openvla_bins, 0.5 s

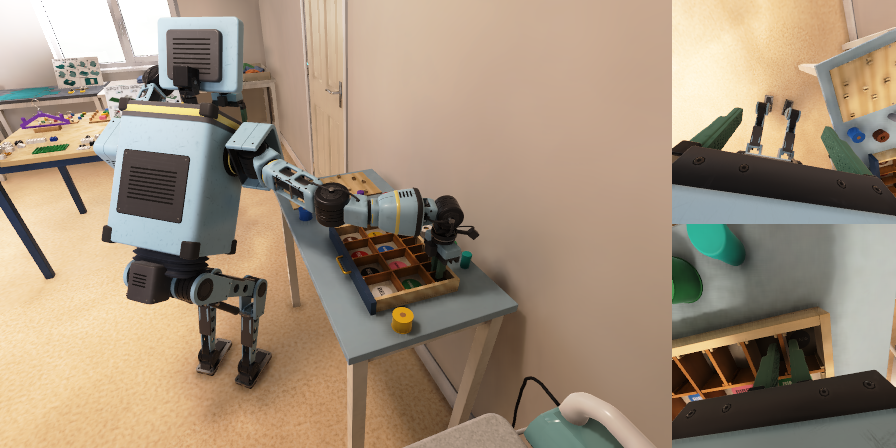R 301 142 1037, 2 84 55, 30 52 -80, 15. L -423 -409 1416, 2 84 54, 95 15 -27, 110. Base. Camera 720, -2 -84 -54

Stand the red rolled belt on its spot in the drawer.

127 103 114 128 128 128 35 128 128 128 128 128 128 255 128 128 128
